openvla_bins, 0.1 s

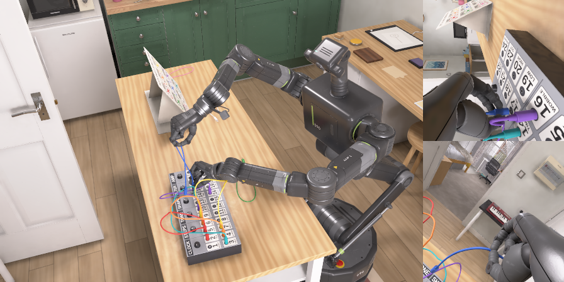R -111 19 1412, -24 84 48, -85 6 -53, 0, tips 17 40 107, 19 51 108, 7 45 63, -10 43 56, -22 42 51. L -67 166 1590, -64 66 40, 24 66 -71, 6, tips 14 -35 124, 24 -56 125, 7 -57 125, -10 -41 58, -22 -40 53. Base. Camera 1213, -6 -77 -63

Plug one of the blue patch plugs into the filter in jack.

128 128 128 128 128 128 0 128 128 128 128 128 128 128 128 128 128 128 128 128 128 128 127 126 126 124 135 121 40 128 129 128 128 127 128 128 127 128 128 128 128 128 128 128 128 128 128
